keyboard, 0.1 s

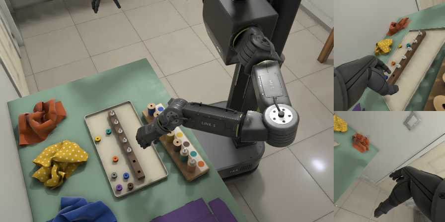R -247 817 1169, 0 100 0, -96 0 -29, 81, tips 13 -10 103, 18 89 104, 3 90 105, -11 90 102, -24 88 86. L -63 958 600, 1 100 1, 100 -1 9, 22, tips 12 -15 105, 13 -63 105, 5 -37 62, -8 -34 55, -18 -33 49. Base. Camera 1065, 0 79 61, 100 0 0

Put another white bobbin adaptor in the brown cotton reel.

L> a14 f7 w2 q1 x1
